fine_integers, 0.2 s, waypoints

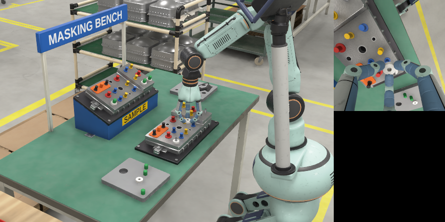R 275 234 138, -1 0 -100, -51 86 1, 21, tips 0 -18 146, 16 9 147, -16 9 147. Base. Camera -379 1573 949, 43 -77 -46, -86 -51 4
27483,23405,13821,8313,-30230,-89,2072,0,-1828,14605,1582,919,14674,-1622,889,14678,0,0,0

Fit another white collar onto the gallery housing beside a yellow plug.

27864,18032,13821,8564,-30114,31,582,0,-1447,14442,996,628,14441,-951,525,14354,-13,22,-1
